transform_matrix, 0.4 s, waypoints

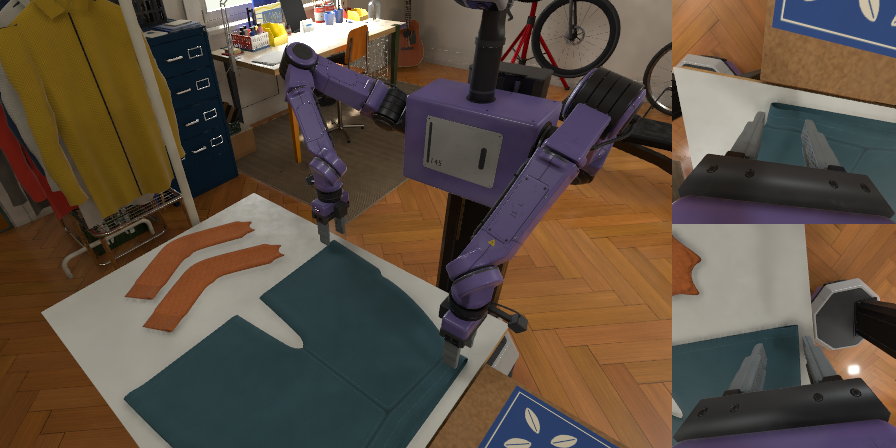R 380 -219 853, 0 0 -100, -100 2 0, 52. L 507 224 853, 0 0 -100, 100 -2 0, 52. Base. Camera 1030 400 1567, -58 -54 -60, -65 76 -5
right matrix: -0.015 -1.000 0.000 0.380 -1.000 0.015 0.003 -0.219 -0.003 0.000 -1.000 0.853; gripper: 0.052
left matrix: 0.015 1.000 0.003 0.507 1.000 -0.015 0.001 0.224 0.001 0.003 -1.000 0.853; gripper: 0.052
base: 0.000 0.000 0.000

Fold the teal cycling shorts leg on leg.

right matrix: -0.016 -1.000 0.000 0.378 -1.000 0.016 -0.007 -0.215 0.007 0.000 -1.000 0.818
left matrix: 0.014 1.000 0.003 0.503 1.000 -0.014 -0.002 0.221 -0.002 0.003 -1.000 0.816; gripper: 0.053
